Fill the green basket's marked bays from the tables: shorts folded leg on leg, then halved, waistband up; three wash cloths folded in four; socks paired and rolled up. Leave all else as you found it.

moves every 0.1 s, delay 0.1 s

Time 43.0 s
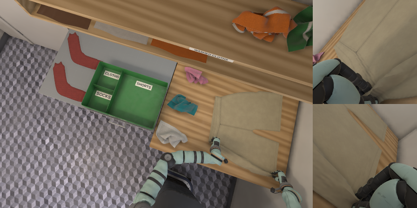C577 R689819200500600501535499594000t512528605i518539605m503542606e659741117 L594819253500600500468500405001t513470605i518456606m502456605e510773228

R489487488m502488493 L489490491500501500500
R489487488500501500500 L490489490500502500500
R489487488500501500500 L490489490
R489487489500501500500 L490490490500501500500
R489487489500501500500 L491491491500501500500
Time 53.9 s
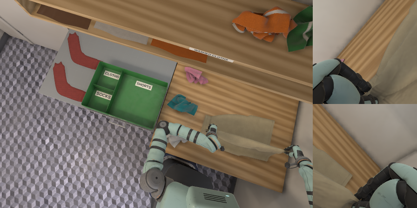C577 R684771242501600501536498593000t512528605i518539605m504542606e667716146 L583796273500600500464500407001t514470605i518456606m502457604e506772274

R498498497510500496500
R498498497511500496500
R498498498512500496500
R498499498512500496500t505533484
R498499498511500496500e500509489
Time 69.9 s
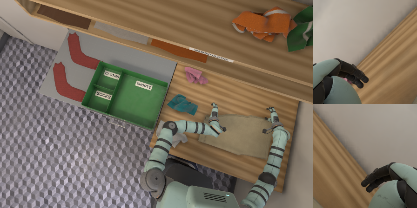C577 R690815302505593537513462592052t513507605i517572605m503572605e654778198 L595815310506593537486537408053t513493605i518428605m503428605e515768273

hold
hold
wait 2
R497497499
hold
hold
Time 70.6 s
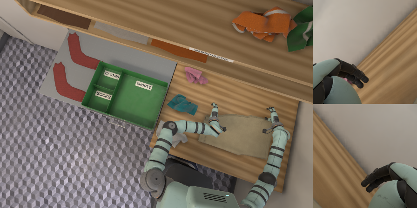C577 R690815302506593537513462592052t513507605i517572605m503572605e654778198 L595815310506593537486537408053t513493605i518428605m503428605e515768273

R494491496498497500500t500497500i500503500m500503500 L499492495498505501500t500503500i500497500m500497500
R490484494496494500500t500496500 L500485491496510501500
R488480494495492500500m500503500 L501481489496511501500t500503500i500497500m500497500
R487480494494491500500 L501482488495512502500
R487482494494491500500 L501483488495513502500
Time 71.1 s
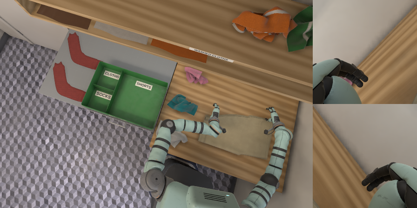C577 R687810300503594533506467594058t513504605i517575605m503575605e656776196 L596810307508594532475533409058t513496605i518425605m503425605e511765275

R487484495495491500500 L502483487495514502500
R487486495495491500500 L503487486494514502500e493485506
R486489494494490500500 L504490485494514502500
R485493495495489499500 L505494484496515502500
R484496496497488498500 L505497483497516502500
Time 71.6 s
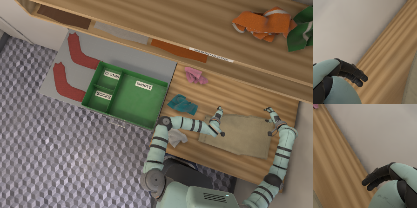C577 R681803297499597524491476597059t513503605i517575605m503575605e659771197 L598803300511597521452523415059t513496605i518425605m503424605e507757279

R484498495498487498500 L505498482498517502500
R484498495499486498500 L506498482499517502500
R484498495499486498500 L508499481499517503500
R484499495498486498500 L508499479499517503500
R483499496498486497500 L509499479499517502500
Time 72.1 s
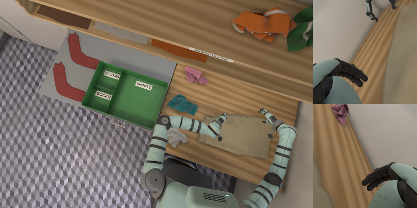C577 R672802295497598518464482591059t513503605i517575605m503575605e658771198 L602803289511599513425517436059t513496605i518425605m503424605e506755280

R483499496498486497500 L509499479499517502500
R483499496499486497500 L510500478499517503500e509493499
R483500497499486498500 L511500478498517503500e511492499
R483500497498487498500 L511500478498517502500
R483501497498487497500 L512501477499517502500
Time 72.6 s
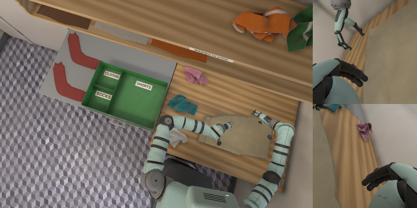C577 R663803293498599515440487579059t513503605i517575605m503575605e656771201 L608804277509599508407511464059t513496605i518425605m503424605e510752279

R483501497499486497500 L512501477499516503500
R483501497499487497500 L512502476499516503500
R483502497498488498500 L513502476499516502500
R484503497498487498500 L513502477499515502500
R484503498498487497500 L513503477499515502500
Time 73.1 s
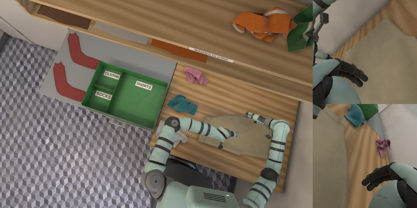C577 R654805292500599512421493561059t513503605i517575605m503575605e654771205 L616805264506600503400506495059t513496605i518425605m503424605e519751277

R484503499499488497500 L513504477499515502500
R485504499499489498500 L513504477499514502500
R485504499499489498500 L513504478499514502500
R485504499499490498500 L512505479499513501500
R487504499499491498500 L511505480499511501500
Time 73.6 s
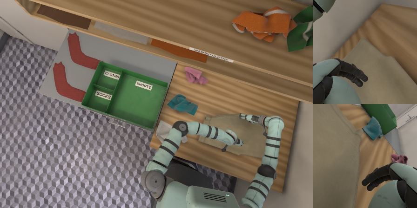C577 R646808292502600510409498541059t513503605i517575605m503575605e650770210 L624808251501600500403501523059t513496605i518425605m503424605e529753270

R492501499499494499500 L506502488500507501500
hold
R498498499
hold
hold
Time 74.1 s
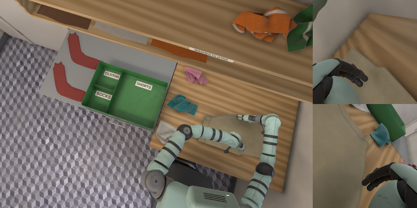C577 R643810292503600508406500533059t513503605i517575605m503575605e648770213 L627810246500600500406500534059t513496605i518425605m503424605e534755267

hold
R498506496 L499506499
R497513494 L499513499
R497514495 L498514499
R497512496 L498512498
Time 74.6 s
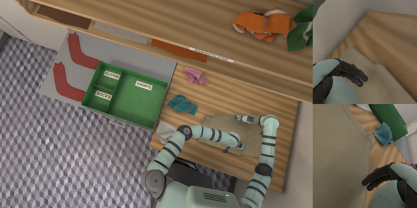C577 R643814290503600508406500533059t513503605i517575605m503575605e648772211 L627814246500600500406500534059t513496605i518425605m503424605e534758266

R498509497 L498509499
R499507498 L498507500
R499504499 L499505499
R498502499 L499502499
hold
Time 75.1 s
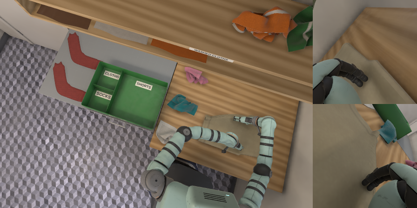C577 R642819290503600508406500533059t513503605i517575605m503576605e647774211 L627819246500600500406500534059t513497605i518425605m503425605e534761265

hold
hold
Rt500505500i500495500m500495500 Lt500496500i500505500m500505500
hold
Ri500495500m500495500 Li500505500m500505500
Rt501505500i500495500m500495500 Lt500496500i500505500m500505500
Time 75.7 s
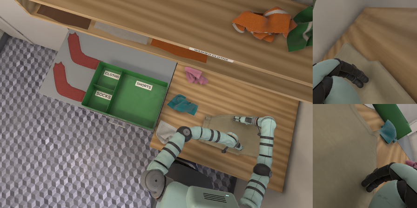C577 R642819290503600509406500533054t512505604i517572605m503572605e647775211 L627819246500600500406500534054t513495605i518428605m503428605e534761264

Ri500495500m500495500 Lt500496500i500505500m500505500
Rt500505500i501495500m500495500 Lt500496500i500505500m500505500
Rt500505500i501495500m500495500 Lt500496500i500505500m500505500
Rt500505500i500495500m500495500 Lt500496500i500505500m500505500
Rt500505500i500495500m500495500 Lt500495500i500505500m500505500
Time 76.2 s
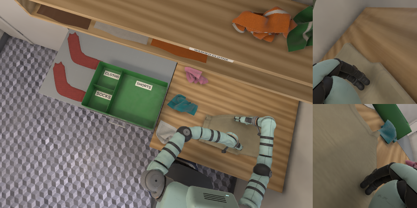C577 R642819290503600509406500533044t512510604i518568605m503565605e647775211 L627819246500600500406500534046t513492605i517434605m503433605e534761264

Ri500495500m500495500 Li500505500m500505500
Rt500505500i500495500m500495500 Lt500495500i500506500m500505500
Ri500495500m500494500 Lt500495500i500506500m500506500
Rt501505500i500495500m500494500 Lt500495500i500506500m500506500
Rt501505500i500494500m500494500 Lt500495500i500506500m500506500
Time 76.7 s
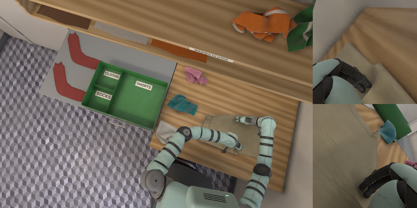C577 R642819290502600509406500533035t512514605i518564605m503559606e647775211 L627819246500600500406500534036t512488605i517440606m503439606e534761264

Rt500505500i500494500m500494500 Lt500495500i500507500m500506500
Rt500505500i500494500m500494500 Lt500494500i500507500m500506500
Rt500506500i500493500m500494500 Lt500494499i500508499m500506499
Rt500506499i500492499m500494499 Lt500493499i500508499m500507499
Rt500507499i500491499m500493499 Lt500494500i500508499m500506499
